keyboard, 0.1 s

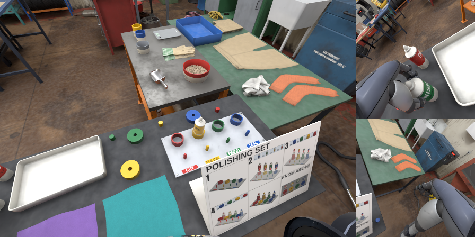R 532 240 219, 0 100 0, 53 0 85, 96, tips 15 -12 123, 21 106 124, 4 106 125, -13 107 122, -28 104 102. L -663 562 103, 0 100 0, 55 0 -84, 38, tips 15 -18 124, 24 -72 125, 6 -71 125, -10 -41 57, -21 -41 52. Base. Head -6 51. Camera 1503, 0 78 62, 100 0 0

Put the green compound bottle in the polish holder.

L> r16 x15
